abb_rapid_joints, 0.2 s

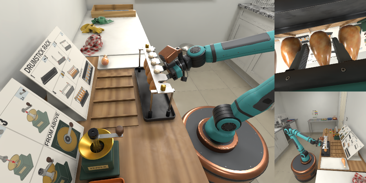R joints 30 -29 140 77 25 -87, 504 -155 940, 91 -6 -41, 7 100 0, 54. Camera 798 410 1394, -25 -71 -65, -95 33 1
MoveAbsJ [30.5,-29.5,139.8,76.6,24.8,-87.1], vmax, fine, tool0;
g_MoveTo 53.6;

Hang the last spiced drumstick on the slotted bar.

MoveAbsJ [33.8,-33.5,141.4,72.4,28.5,-83.6], vmax, fine, tool0;
